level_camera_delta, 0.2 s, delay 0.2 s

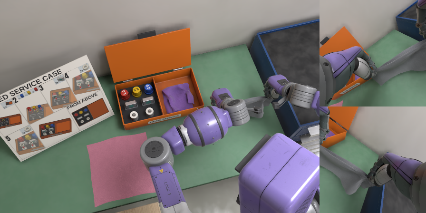R 397 1168 576, -1 100 2, -25 -2 97, 0, tips 16 41 122, 23 54 124, 6 52 123, -10 43 56. L 209 1168 529, -1 100 3, 25 3 -97, 0, tips 15 -41 123, 22 -55 125, 4 -56 125, -13 -51 122. Base. Camera 1300, -2 91 41, 100 3 0

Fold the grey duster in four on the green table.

R489485531501500500501t500511496i499494497m500496498r500500500 L489486530501500500500t502487495i499510496m500505498r500500500 B500500500
